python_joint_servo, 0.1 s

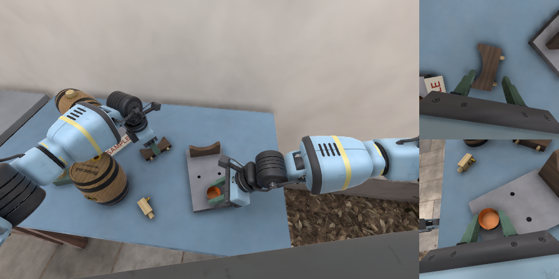R joints 91 43 -105 114 -118 31 0, 405 -52 45, 13 62 -77, 98 -20 1, 41. L joints 84 20 -67 62 -116 80 -22, 616 149 45, 7 -13 -99, -85 -53 1, 60. Torso joints 445. Base. Camera 168 -9 593, 63 -8 -77, -12 -99 0
right.servo_j([1.597, 0.743, -1.840, 1.998, -2.059, 0.547, 0.005])
right.gripper.move(0.041)
left.servo_j([1.459, 0.346, -1.161, 1.077, -2.024, 1.400, -0.376])
left.gripper.move(0.060)
torso.move(0.445)
base.move(0.000, 0.000, 0.000)

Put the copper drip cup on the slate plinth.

right.servo_j([1.584, 0.740, -1.841, 1.987, -2.069, 0.540, 0.002])
right.gripper.move(0.037)
